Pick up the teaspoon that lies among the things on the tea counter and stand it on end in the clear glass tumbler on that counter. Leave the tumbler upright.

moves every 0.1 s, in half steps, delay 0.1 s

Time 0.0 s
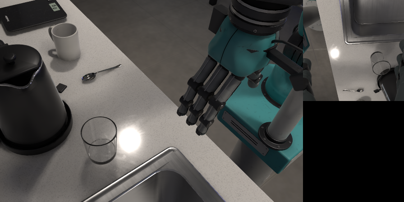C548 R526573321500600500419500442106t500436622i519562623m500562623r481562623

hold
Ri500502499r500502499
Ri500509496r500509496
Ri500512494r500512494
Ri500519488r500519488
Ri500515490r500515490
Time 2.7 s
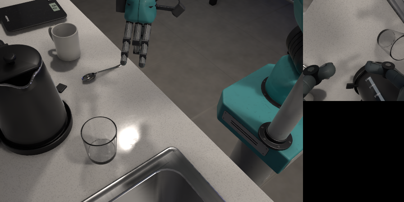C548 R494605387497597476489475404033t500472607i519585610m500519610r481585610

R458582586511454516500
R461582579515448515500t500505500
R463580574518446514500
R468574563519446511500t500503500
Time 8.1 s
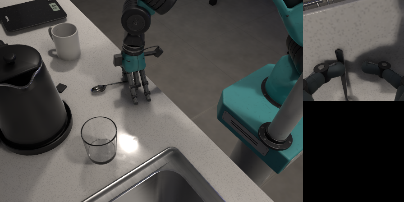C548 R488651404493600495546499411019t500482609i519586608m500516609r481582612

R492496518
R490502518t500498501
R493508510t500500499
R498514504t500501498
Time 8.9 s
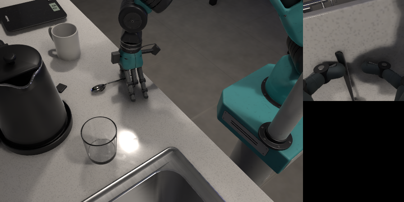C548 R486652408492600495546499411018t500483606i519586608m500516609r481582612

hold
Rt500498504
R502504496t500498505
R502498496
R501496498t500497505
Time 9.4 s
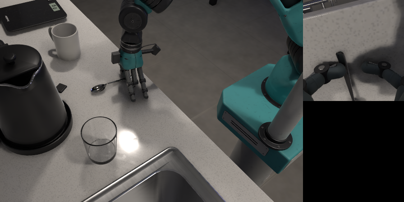C548 R486652408492600495546499411018t500483606i519586608m500516609r481582612

hold
R500504500
R501512498
R501514498
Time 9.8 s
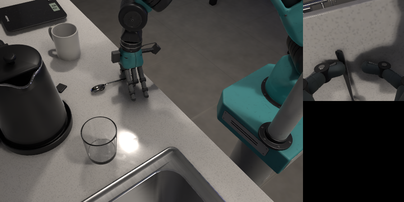C548 R487651408493600494546498411018t500483609i519586608m500516609r481582612

Rt500497502
hold
hold
R501508498
R501500498t500496504
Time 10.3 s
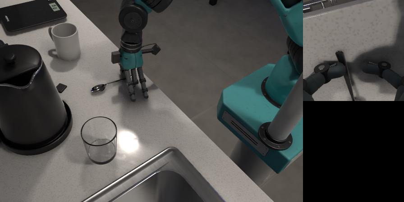C548 R486652408492600495546499411018t500483607i519586608m500516609r481582612

R501492498r500502498
R500488500501498498500
R498490504501494498500
R493494512500486500500t500501498r500502498
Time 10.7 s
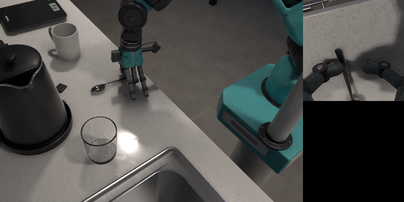C548 R487650408493600495547499412021t500480610i519586608m500516609r481581613

R488498519500478500500t500502497
R492502514500482500500t500502498
Rr500504497
R500500500
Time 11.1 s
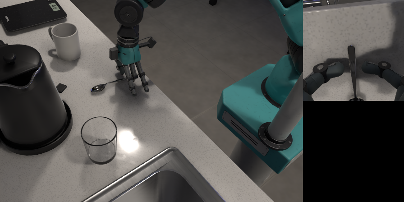C548 R485650410494600494557498418019t500481608i519586608m500516609r481580614

hold
R500500500r500503497
R500508500498500499500r500503497
R498518499r500503497
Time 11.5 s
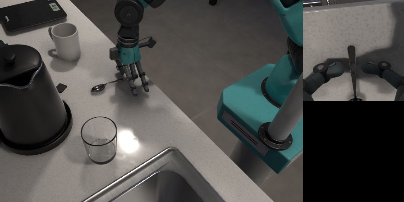C548 R485650410494600494557498418019t500482608i519586608m500516609r481583611

R497520501
R500514500
hold
R503508499t500500501
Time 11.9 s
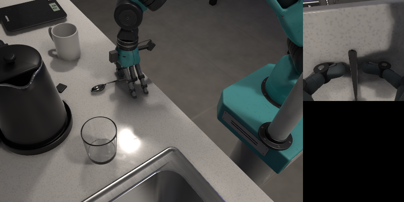C548 R484652410494600493557498418018t500482607i519586608m500516609r481583611

hold
Rm500501501
hold
R503500499t500500502
R503494499
R502494501
hold
R500504500t500500499
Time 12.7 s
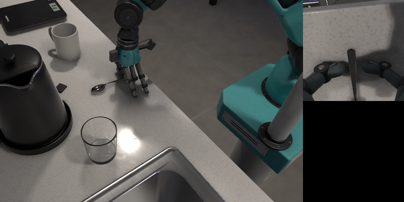C548 R485652410494600493557498418019t500482608i519586608m500516610r481583611

R498508499
R500508500
hold
hold
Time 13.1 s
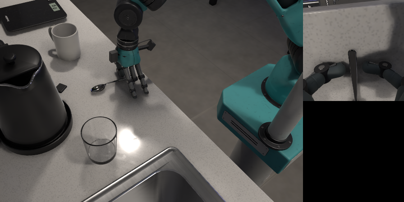C548 R485652410494600493557498418019t500483607i519586608m500516609r481583611

R498504499t500503501m500497500
Rt500504501m500495500
hold
Rt500503500m500495500
R501504498m500495500
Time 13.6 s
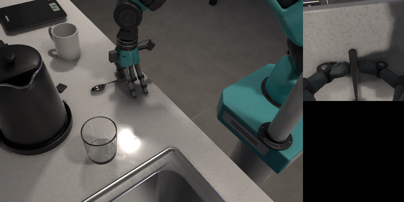C548 R484652410494600493557498418011t500486607i519586608m500512609r481583611

Rt500503500m500495500
Rt500503501m500495501
Rt500503501m500496501
Rt500499500m500498499
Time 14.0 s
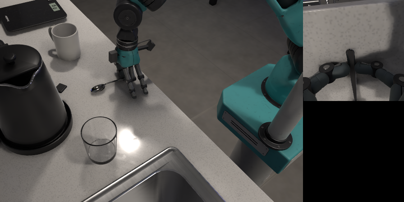C548 R484652410494600493557498418004t500488607i519586608m500507609r481583611

Rt500502499i500497502m500495497r500501499
Rt500502498i500496503r500500499
Rt500503499i500495504m500495497r500499500
hold
hold
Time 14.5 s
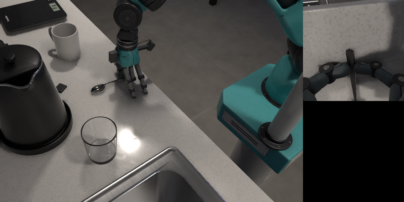C548 R484652410494600493557498418004t500488607i519584610m500507608r481581613

R500498500
R500492500i500495504m500495498r500502499
R500486500
R500480500
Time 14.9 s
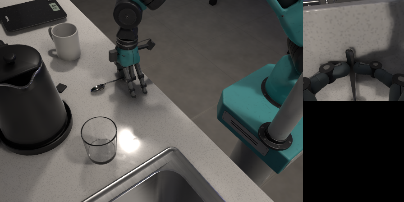C548 R484652410494600493557497418003t500488607i519581612m500506608r481580614

R500474500
R500470500
R500468500
R497468501
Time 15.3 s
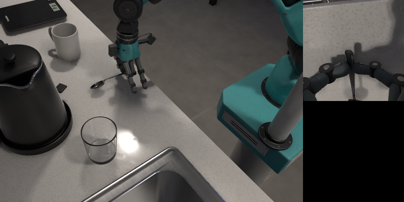C548 R484646410494600493557498418003t500488608i519579614m500506608r481582612

R499478502t500504498r500499501
R500492500
hold
Rt500504497r500500499
R500500500500502500500
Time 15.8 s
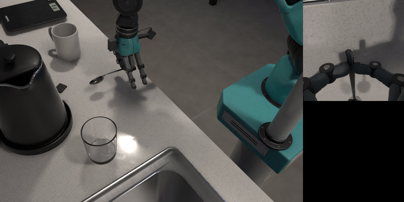C548 R484642410494600493557498418003t500488608i519579614m500506608r481581613

R503496497500512500500
R508488492500524500500
R513480486500536500500
R512476481500548500500
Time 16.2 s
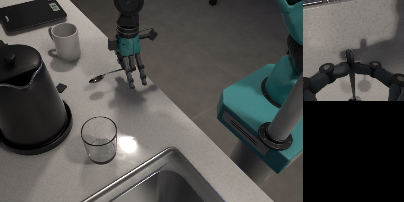C548 R485641410494600494549498413003t500488608i519579614m500506608r481578615

R513470475500560500500m500497499
R512464468500568500500
R508460462500574500500
R504460460501576498500
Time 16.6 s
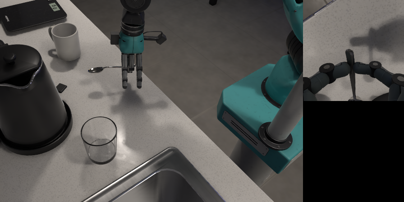C548 R488635405491600497511498401003t500488608i519579614m500506609r481578615

R499460458501576494500
R495460456496574489500
R491460455491574485500
R487460455488574482500
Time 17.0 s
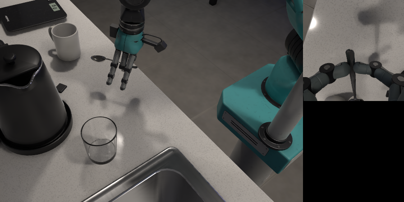C548 R488627396494600500458498409003t500489607i519579614m500506609r481578615

R483462453485572480500
R483462453481572483500
R481464453480572487500
R479464454477574488500
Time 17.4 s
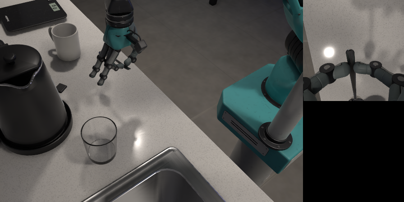C548 R485618386505599490418498443003t500489607i519579614m500506609r481578615

R477466453475574491500
R478468451475574493500
R476468450475574498500
R475470452475574502500
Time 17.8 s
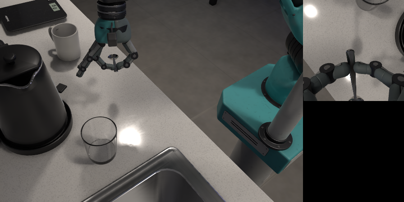C548 R480611375501596472400498492003t500489607i519579614m500506609r481578615

R476470450476572505500
R474474449475572507500
R473476451475572511500
R475478452478574515500
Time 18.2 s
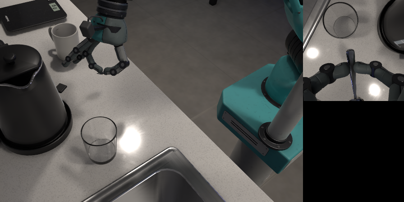C548 R475605365480589460410499543003t500489607i519579614m500506609r481578615

R474482454482574516500
R474486456486572518500
R473490458488572519500m500495497
R475492458490570522500
